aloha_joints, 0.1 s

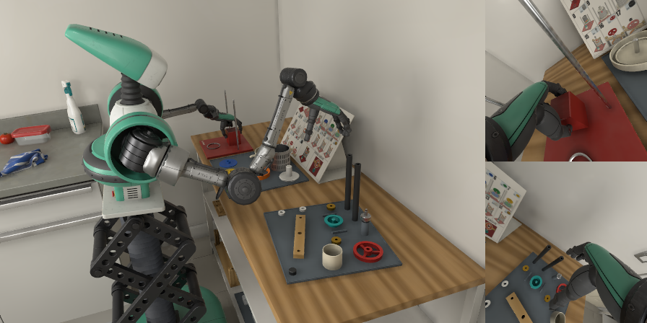R joints 63 17 -10 97 21 -114 12, 578 -228 334, 0 0 -100, 100 0 0, 96, tips 15 -12 123, 21 106 124, 4 106 125, -13 107 122, -28 104 102. L joints -19 57 26 100 52 -46 11, 462 545 65, 17 5 -99, -96 -22 -17, 58, tips 4 -17 123, 25 -87 126, 8 -91 126, -10 -42 56, -22 -42 51. Torso joints 267. Base. Camera 67 -1243 816, 21 87 -44, 96 -27 -8
[-0.337, 1.002, 0.448, 1.741, 0.912, -0.795, 0.190, 0.60, 0.004, -0.017, 0.123, 0.025, -0.087, 0.126, 0.008, -0.091, 0.126, -0.010, -0.042, 0.056, -0.022, -0.042, 0.051, 1.104, 0.291, -0.175, 1.686, 0.363, -1.982, 0.218, 1.00, 0.015, -0.012, 0.123, 0.021, 0.106, 0.124, 0.004, 0.106, 0.125, -0.013, 0.107, 0.122, -0.028, 0.104, 0.102, 0.267, 0.000, 0.000, 0.000]

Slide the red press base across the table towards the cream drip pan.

[-0.343, 1.005, 0.472, 1.760, 0.913, -0.817, 0.199, 0.63, 0.004, -0.016, 0.123, 0.025, -0.090, 0.126, 0.008, -0.094, 0.126, -0.010, -0.041, 0.056, -0.021, -0.042, 0.051, 1.104, 0.291, -0.174, 1.686, 0.363, -1.982, 0.218, 1.00, 0.015, -0.012, 0.123, 0.021, 0.106, 0.124, 0.004, 0.106, 0.125, -0.013, 0.107, 0.122, -0.028, 0.104, 0.102, 0.267, 0.000, 0.000, 0.000]
